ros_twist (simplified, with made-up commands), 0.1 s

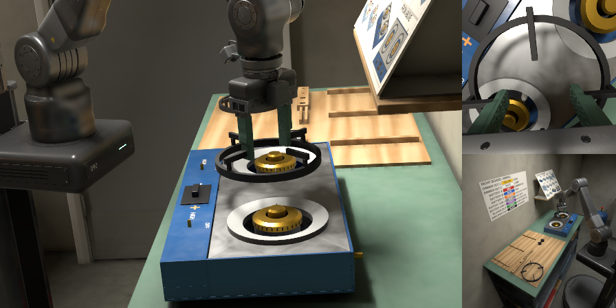R 632 -252 989, 0 0 -100, 47 88 0, 74. Base. Camera 1037 -1394 1416, -36 87 -34, 93 35 -8

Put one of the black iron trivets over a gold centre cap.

twist: {linear: {x: 0.094, y: -0.205, z: -0.057}, angular: {x: 0.00, y: 0.00, z: 0.00}}
gripper: {position: 0.110}
cmd_vel: {linear: {x: 0.000, y: 0.000}, angular: {z: 0.00}}
